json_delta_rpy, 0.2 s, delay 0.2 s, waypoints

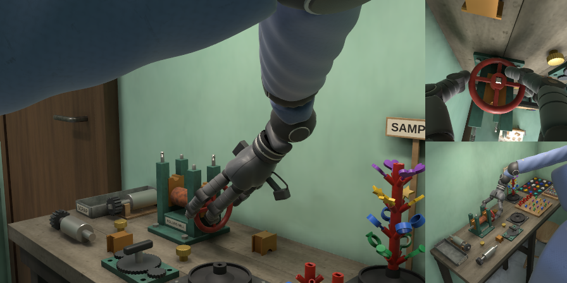R 721 -88 896, -13 67 -73, -96 -27 -8, 80, tips 0 -58 176, 15 25 174, -15 65 178. Camera 226 -844 1172, 53 83 -15, 84 -54 -1

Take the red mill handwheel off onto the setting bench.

{"arm": {"position": {"x": 2.0, "y": -18.4, "z": 0.2}, "rotation": {"roll": -0.6, "pitch": 0.1, "yaw": -0.1}, "grip": 0.43, "thumb": {"thumb_x": 0.0, "thumb_y": 28.5, "thumb_z": -3.6}, "index": {"index_x": 0.0, "index_y": 0.1, "index_z": 0.0}, "middle": {"middle_x": 0.0, "middle_y": -35.8, "middle_z": -2.9}}}
